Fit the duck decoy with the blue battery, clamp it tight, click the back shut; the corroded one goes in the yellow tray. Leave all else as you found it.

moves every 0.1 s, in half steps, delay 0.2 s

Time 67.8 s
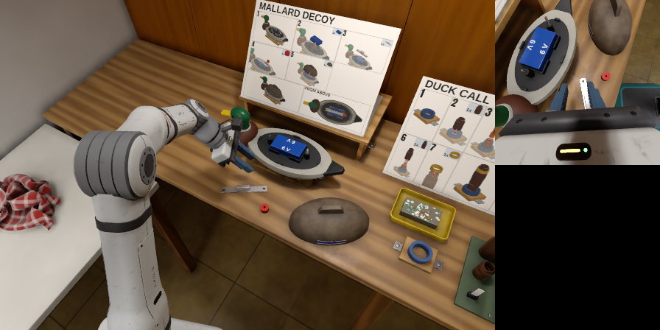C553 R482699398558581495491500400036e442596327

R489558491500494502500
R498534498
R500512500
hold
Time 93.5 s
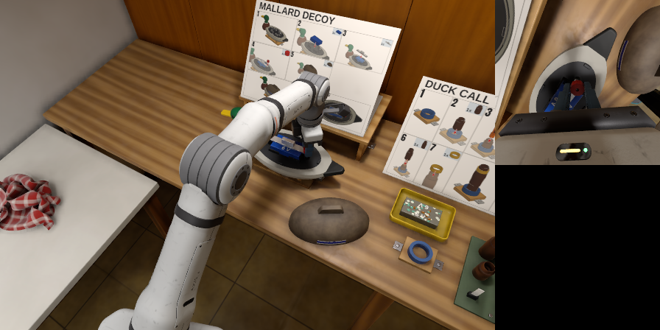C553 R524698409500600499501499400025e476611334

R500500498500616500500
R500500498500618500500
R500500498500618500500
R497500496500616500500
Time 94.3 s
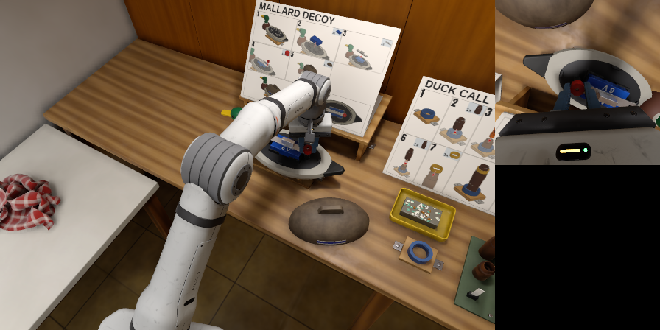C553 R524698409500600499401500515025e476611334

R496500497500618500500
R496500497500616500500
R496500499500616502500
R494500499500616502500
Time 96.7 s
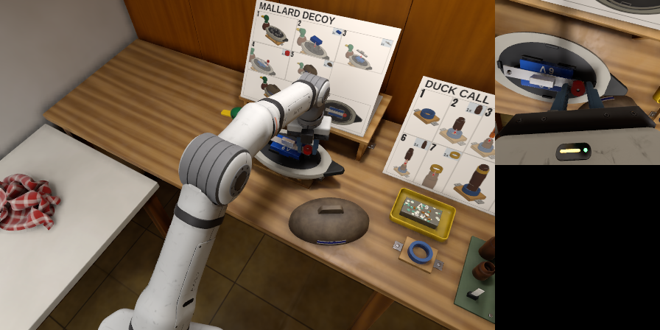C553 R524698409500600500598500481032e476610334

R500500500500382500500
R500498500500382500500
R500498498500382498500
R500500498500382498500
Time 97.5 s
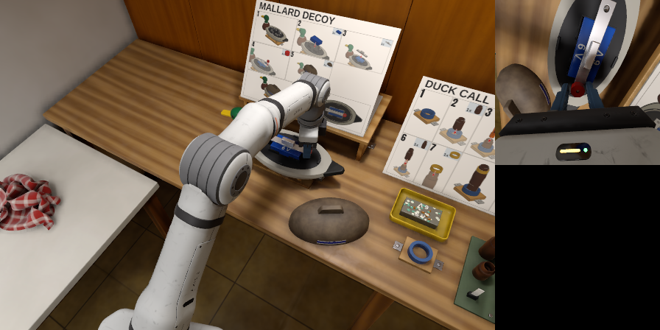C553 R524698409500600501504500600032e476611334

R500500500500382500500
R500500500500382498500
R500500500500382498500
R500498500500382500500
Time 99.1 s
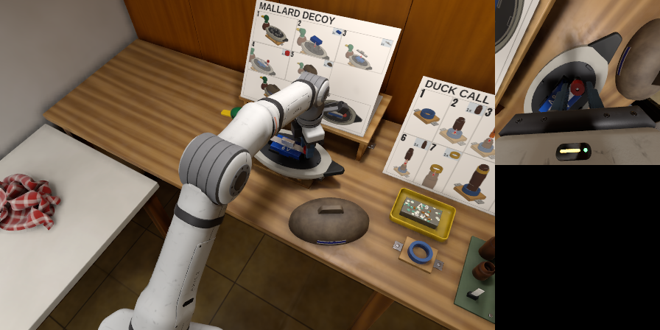C553 R524698409500600500532500405032e476611334

R500498500500466500481
R500500500500484500500
hold
R500500498500500500500
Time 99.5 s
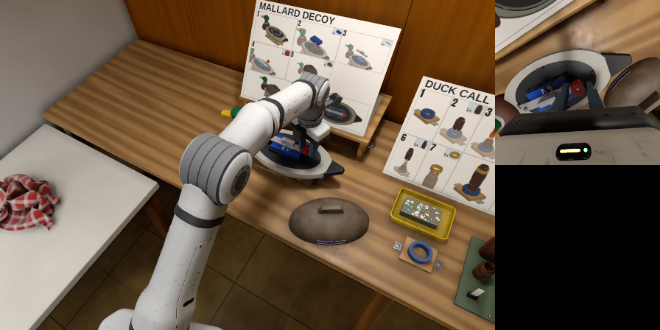C553 R524698409501600500563500422032e476611334

hold
hold
R498500500500508500490
R498500500500548500500
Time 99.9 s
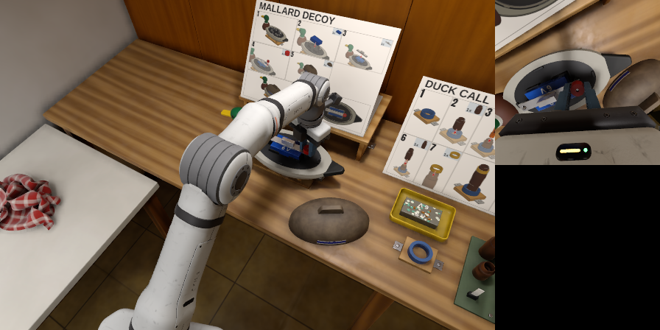C553 R524698409501600500563499423024e476611334

R498500500500592500500
R498500500500612500500
R498500500500618500500
R498500498500618500500
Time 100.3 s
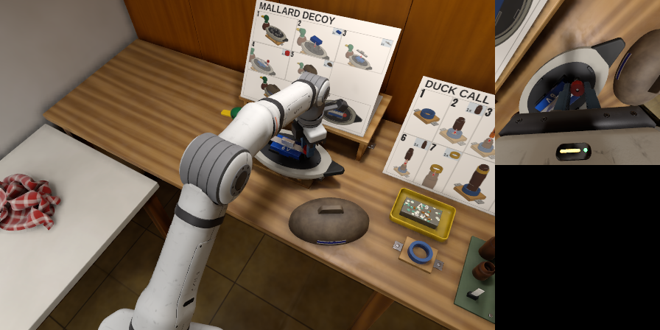C553 R524698409501600500524499403024e476611334

R498500498500618500500
R498500498500618500500
R498500498502618500500
R498500498502618500500
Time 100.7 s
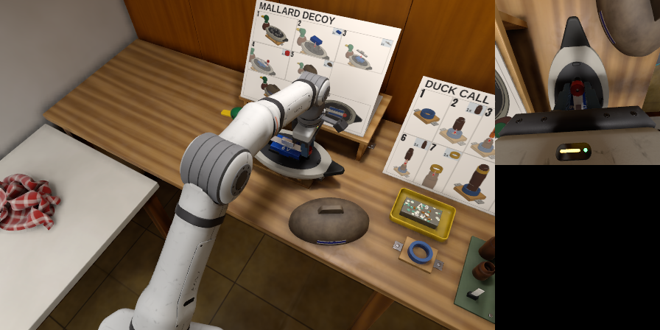C553 R524698409500600499441499419024e476611334

R498500498500618502500
R498500498500618502500
R498500498500618502500
R498500498500618502500
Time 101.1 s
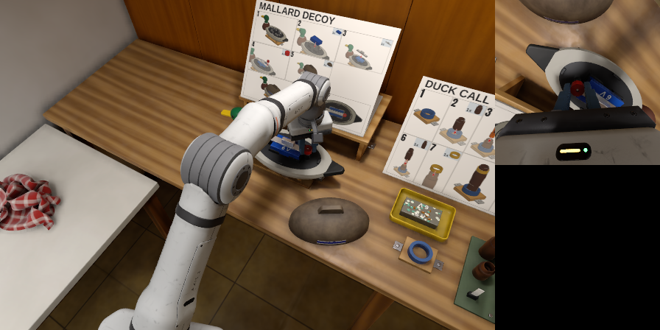C553 R524698409500600499400500493024e476611334

R496500499500618502500
R496500499502618502500
R496500499502618502500
R496500499502618502500
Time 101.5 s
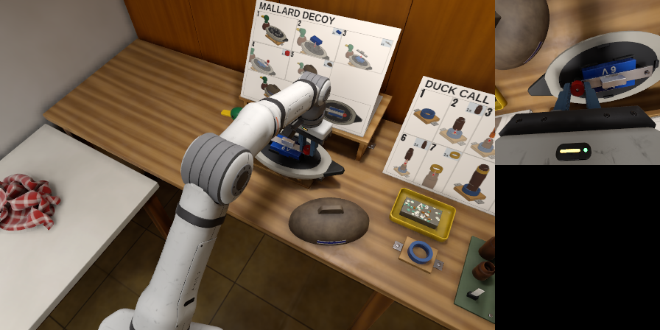C553 R524698409500600499430500572024e476611334

R496500499502618502500
R496500499502618502500
R496500499502618502500
R496500501502618502500
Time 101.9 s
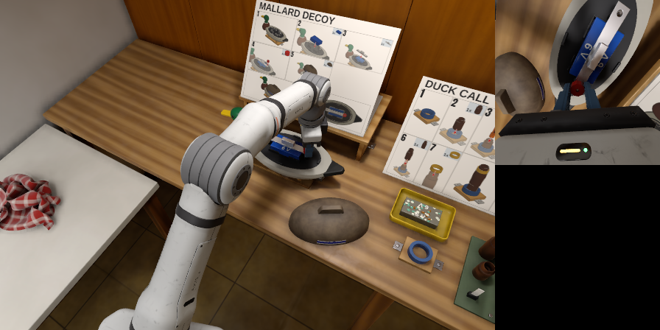C553 R525698409500600500510500600024e476611334

R496500501502620502500
R496500501502620500500
R496500501502618500500
R496500501502618500500
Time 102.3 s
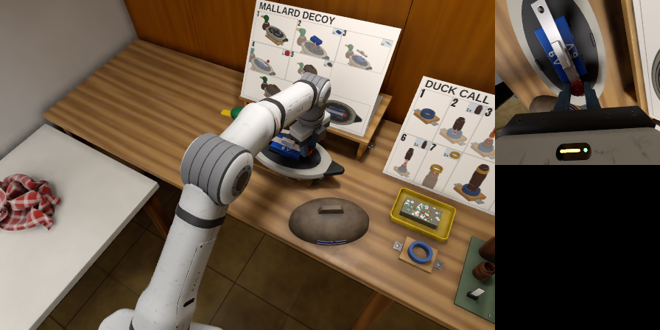C553 R524698409500600500583500556024e476611334

R496500501502610500500
R498500500502570500500
R498500500500526500500
hold
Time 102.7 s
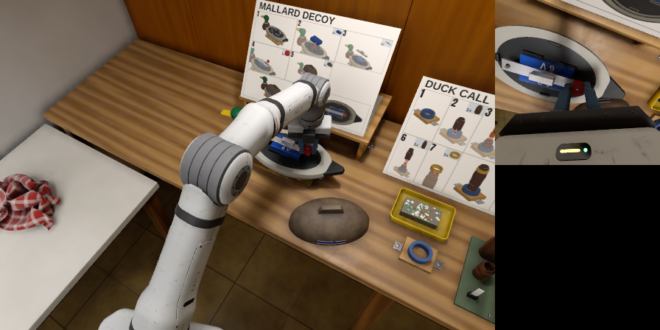C553 R524698409500600500598500480024e476611334

hold
R498500500500500500510
R498500500500500500507
hold
hold
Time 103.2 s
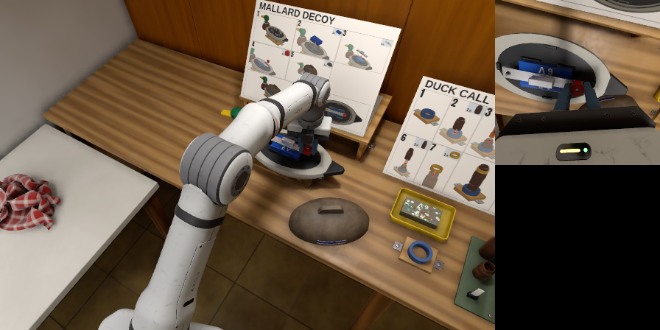C553 R524698409500600500597500475024e476611334

R500498500500492500500
R500498500500452500500
R500500500500408500500
R500500500500386500500
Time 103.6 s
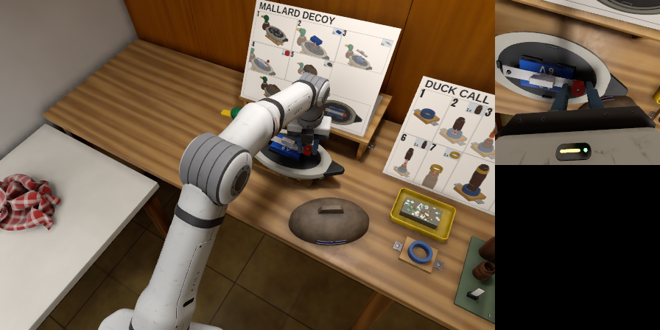C553 R524698409500600500598500482031e476611334

R500500500500382500500
R500498500500382500500
R500500498500382500500
R500500498500380500500
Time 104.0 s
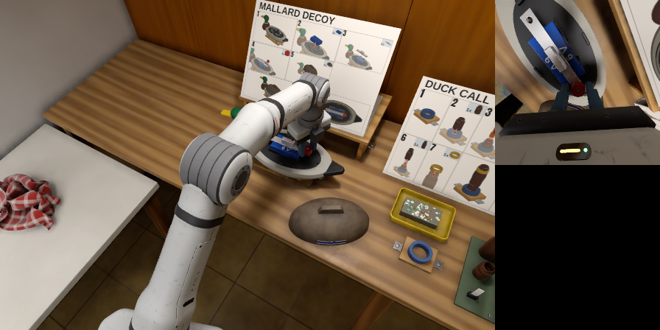C553 R524698409500600500580500560031e476611334

R500500500500380500500
R500498500500382500500
R500500500500382500500
R500498500500382500500
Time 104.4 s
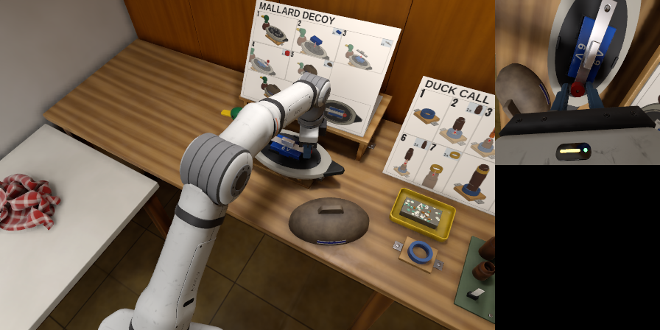C553 R524698409500600500503500600031e476611334

R500500500500382500500
R500500500500382500500
R500500498500382500500
R500498500500382498500
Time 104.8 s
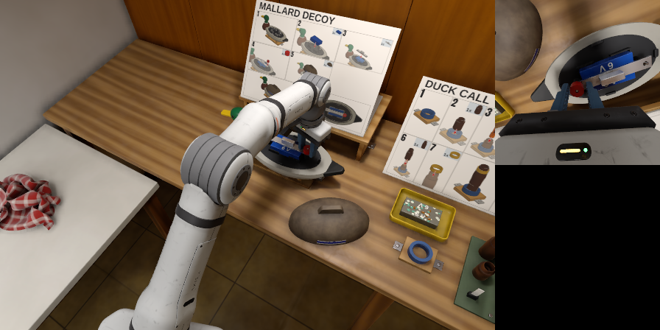C553 R524698409499600500425500566031e476611334

R500498500500382498500
R500500500500380500500
R500500500500380500500
R500500500500382500500
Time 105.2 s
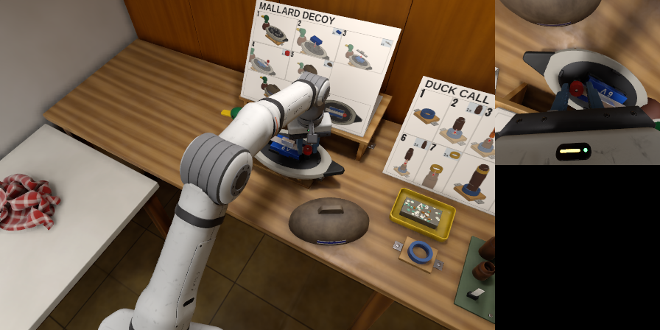C553 R524698409500600499401500484031e476611334

R500498500500382500500
R500500500500382500500
R500500498500382500500
R500500498500382500500
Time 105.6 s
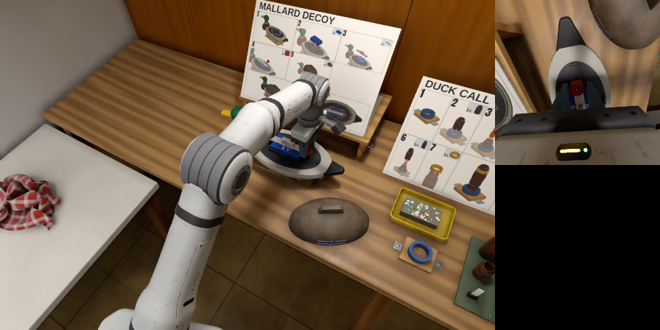C553 R524698409500600499450499413031e476611334

R500498500502386500500
R500500500502404500500
R500500500500426500500
R500500500500448500500
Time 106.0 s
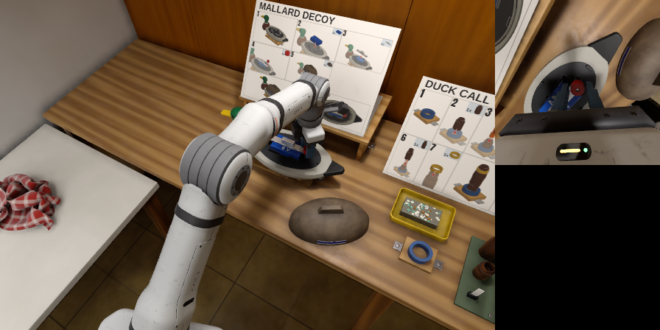C553 R524698409500600500532500405031e476611334

R500500500500466500481
R500498498500482500500
hold
hold
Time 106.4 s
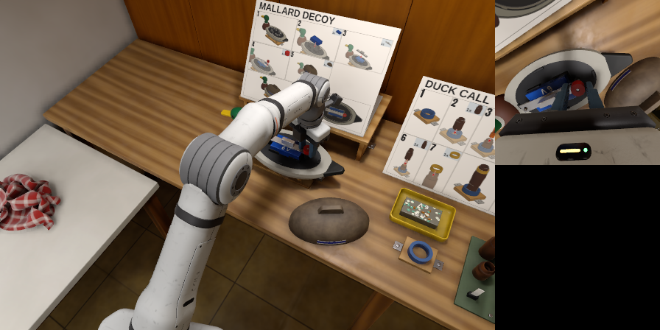C553 R524698409500600500563500422030e476611334

hold
hold
R500500500500508500490
R500500500500548500500
R500500500500590500500
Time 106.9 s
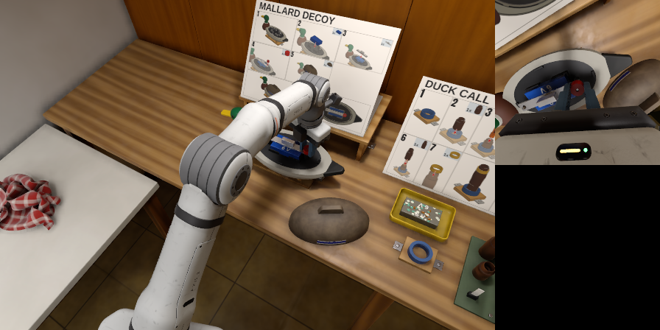C553 R524698409500600500564500423024e476611334

R500500500500608500500
R500500500500612500500
R500500500500612500500
R500500498500612500500
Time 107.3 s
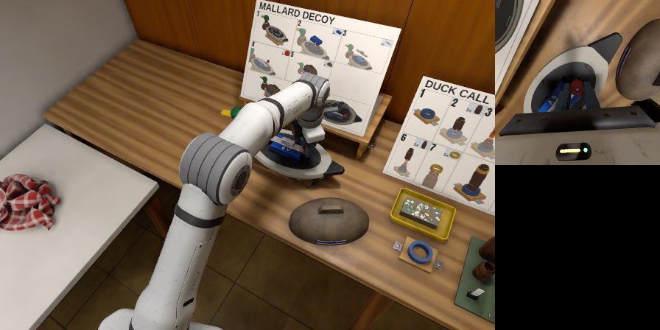C553 R524698409500600500514500401024e476611334

R500500498500612500500
R500500498500612500500
R500500498500614500500
R499500496500614500500
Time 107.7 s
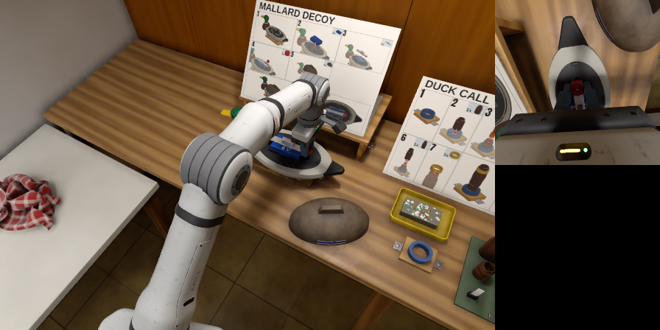C553 R524698409500600499436500423024e476611334

R497500496500612500500
R497500496500612502500
R497500496500614502500
R496500497500614502500
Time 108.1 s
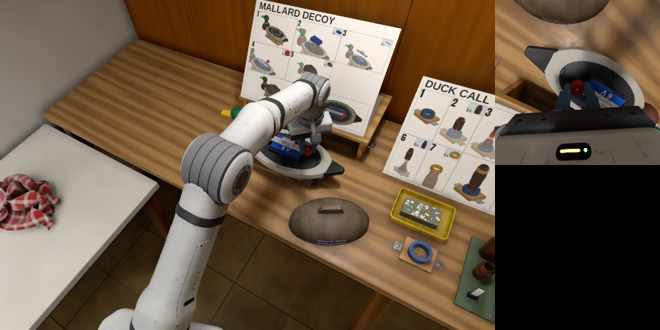C553 R524698409500600500400500497024e476611334

R496500497500614502500
R496500497500614502500
R496500497500614502500
R498500500500616502490
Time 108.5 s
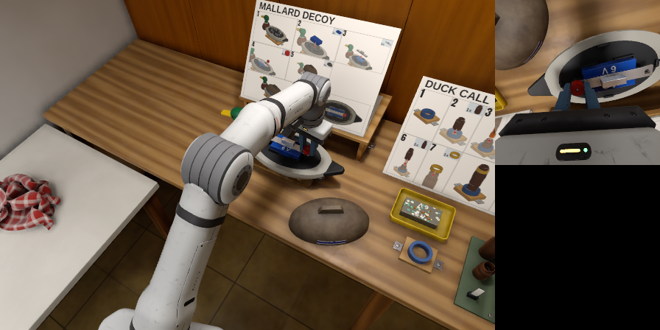C553 R525698409500600500430500572024e476611334

R500500500502618502490
R500500500502608500490
R500500500500568500490
R502500498500528502490
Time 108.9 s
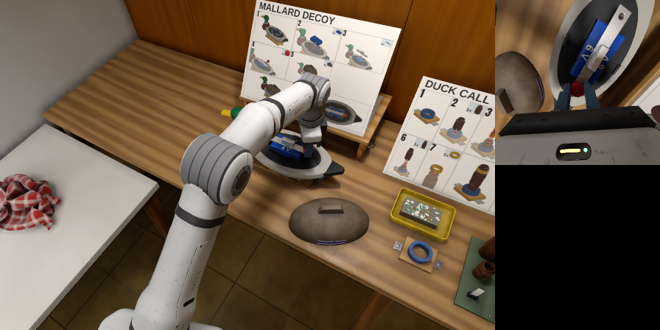C553 R524698409500600500507500600024e476611334

R500500498500508502490
R500500498500502500490
hold
hold
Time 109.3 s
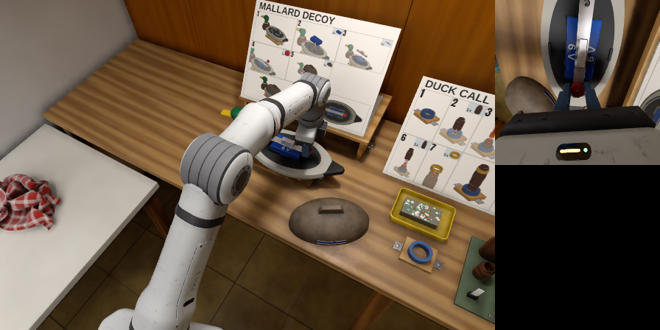C553 R524698409499600500536500593025e476611334

hold
R500500498500502500513
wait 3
R500482500500498500500
R500454498500496498500
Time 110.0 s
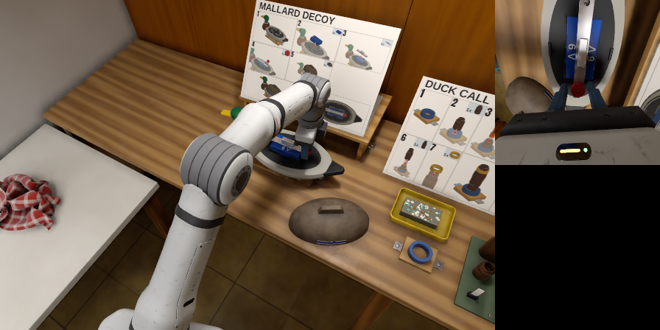C553 R524698409499600500537500593038e476611334

R503440490499480494504
R507448475494454489500
R511468464490434483500
R511490460485420482500
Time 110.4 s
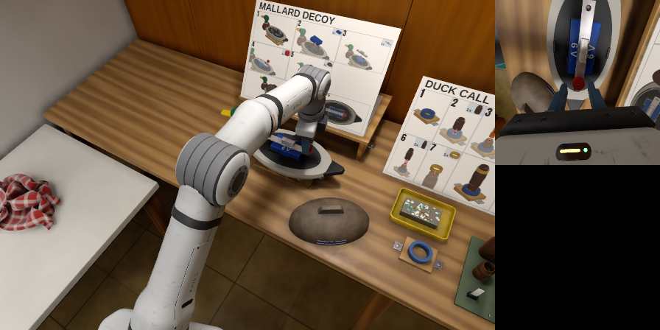C553 R524691408501600500530500595038e475608332

R513502458481414482500
R512506456478412483500
R512506456476412485500
R512506456474412487500
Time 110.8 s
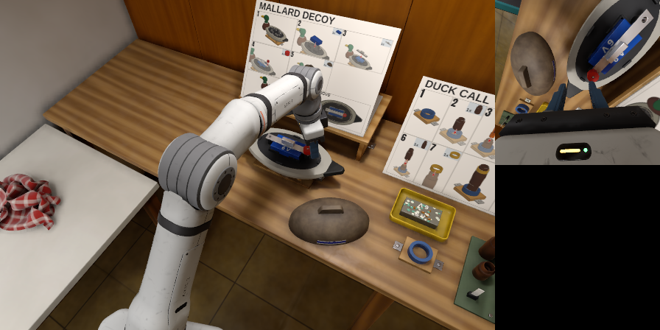C553 R527687400515599495475509596042e470602327

R513506458472412488500
R511506458468414488500
R511506458466416490500
R511504458464416491500
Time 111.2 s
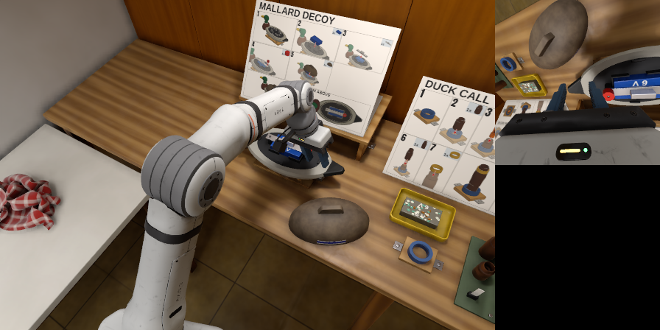C553 R530689390530595492424529558042e467597321

R511504458464416491500
R509504460463416493500
R511506460459418493500
R511506460459418493500
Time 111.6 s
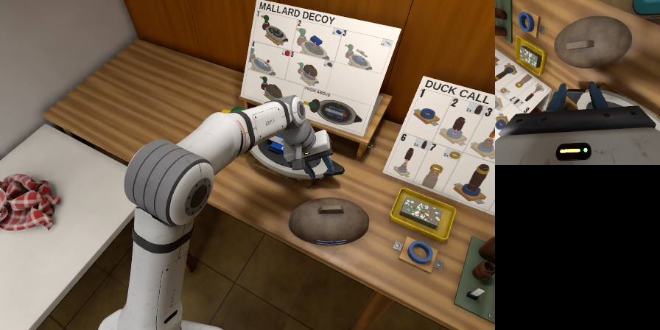C553 R532690382543590492410542493042e463594316

R509506460459418493500
R509506460457420494500
R509506460455420494500
R509506460453420494500
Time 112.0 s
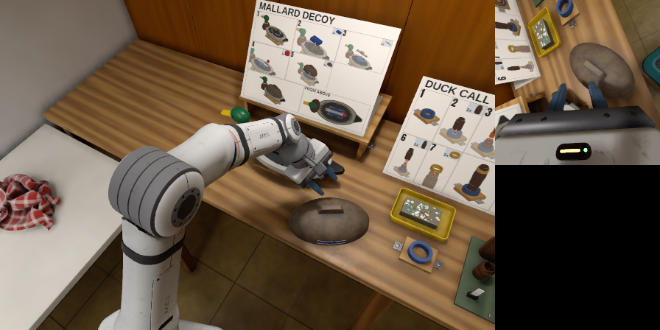C553 R534691373551586494436534431042e461590311

R508510467459434495500
R505520477471456496500
R503520490486474498500
hold
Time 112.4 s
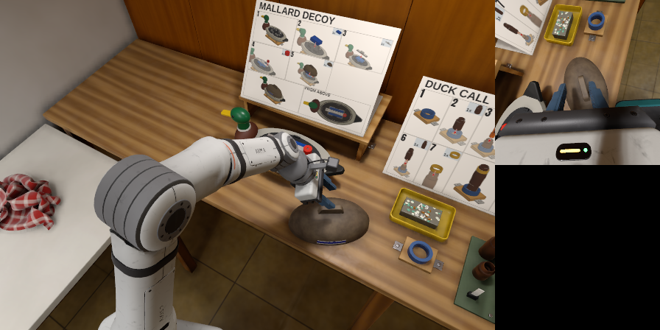C553 R536693365557582498486507401042e460588306

R500502498
hold
R500500500
R502508500
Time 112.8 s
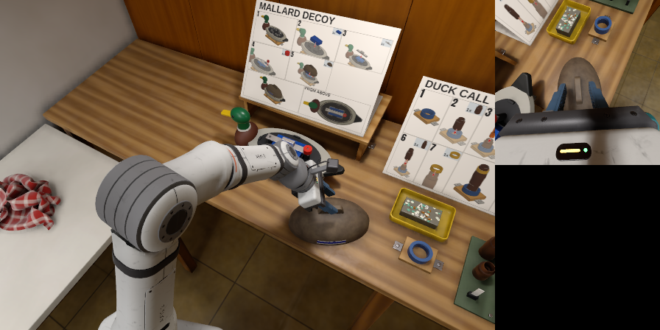C553 R536696364558581499498500400042e460588306

R502526500
R502540500498498500500
R500538500
R500526500500500500464
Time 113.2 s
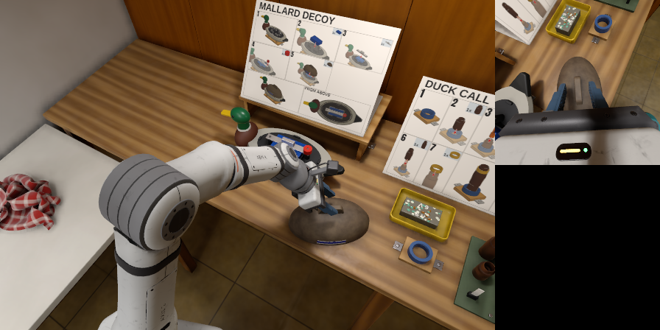C553 R536698364558581499498500400042e461589307

R500514500
hold
hold
hold
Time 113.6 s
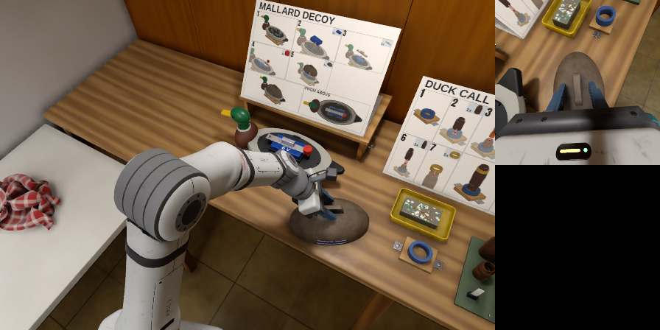C553 R536704364558581499499499400040e464591310

R500500500
hold
hold
hold
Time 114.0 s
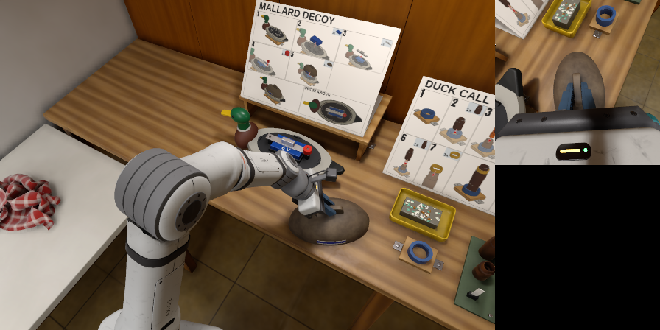C553 R536704364558581499498500400013e464591310

R500470500
R500438500
R498410500
R497400504
